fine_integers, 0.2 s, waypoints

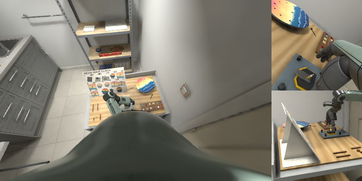R 488 78 92, 0 0 -100, 11 -99 0, 115, tips 20 -12 148, 31 124 149, 8 123 150, -14 48 80. Base. Camera 99 -3 968, 53 -2 -85, -4 -100 0
48757,7775,9190,31346,1727,-12,11520,2010,-1185,14790,3056,12432,14943,771,12262,14994,-1351,4833,7989,0,0,0

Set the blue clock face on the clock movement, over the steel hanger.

48859,7682,9530,31373,2003,-5,11088,1969,-789,14839,3050,12037,14991,771,11682,14945,-1352,4847,7950,-1,0,2
